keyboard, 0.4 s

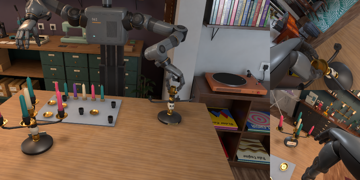R -534 302 1110, 11 98 -16, -18 -14 -97, 96, tips 17 -13 122, 29 106 123, 6 107 125, -18 107 121. L 229 494 1046, 0 100 0, -99 0 11, 34, tips 17 -21 124, 26 -72 125, 6 -72 125, -13 -40 66. Camera 1557, 2 44 90, 100 -3 0

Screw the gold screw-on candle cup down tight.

L> r1 x7 thumb -1 1 0 index -1 8 0 middle 0 7 0
